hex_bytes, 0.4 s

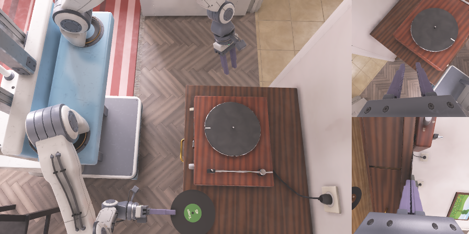R -21 1044 -81, 100 0 -3, 0 -100 0, 1. L 200 866 447, 28 90 -33, -75 0 -66, 30. Camera 1045, -1 96 28, 100 1 0

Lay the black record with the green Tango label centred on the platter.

853ADF82981C820805FE88018018008008008009F4
